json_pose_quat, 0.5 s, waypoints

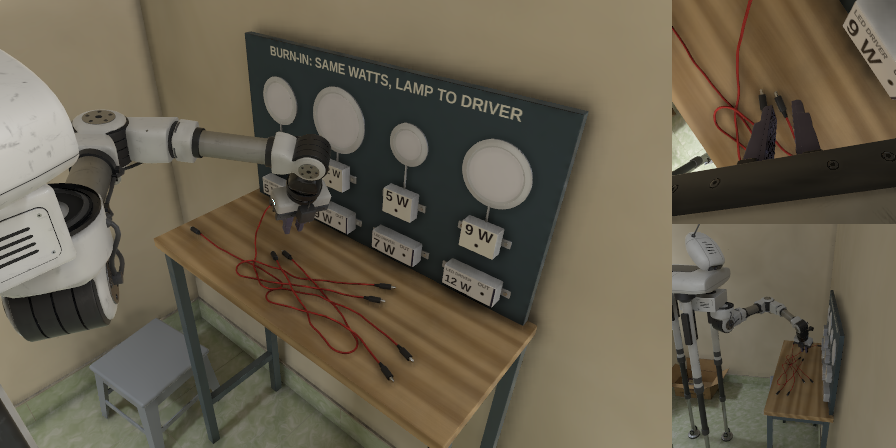R 722 118 88, 13 40 -91, 92 -39 -4, 18. Base. Camera 117 -538 680, 63 55 -55, 66 -75 0
{"arm": {"position": [0.722, 0.118, 0.088], "rotation": [0.137, -0.816, -0.536, -0.169], "gripper": 0.018}, "base": [0.000, 0.000, 0.000]}

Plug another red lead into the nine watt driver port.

{"arm": {"position": [0.711, 0.101, 0.077], "rotation": [0.156, -0.759, -0.614, -0.151]}}
